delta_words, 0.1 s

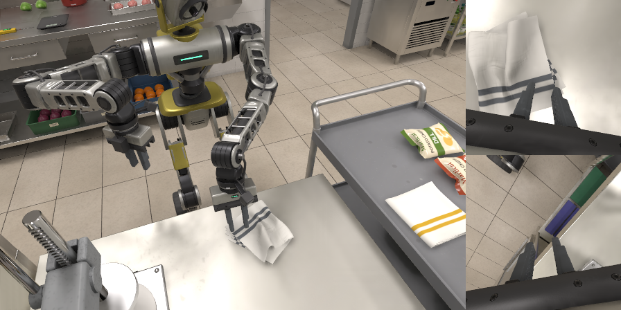R -281 539 561, 0 100 0, 93 0 -38, 28. L -25 671 447, 8 96 -28, -97 2 -23, 28. Camera 1498, -4 68 73, 100 6 0

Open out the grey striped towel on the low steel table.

R right 0 L down 4
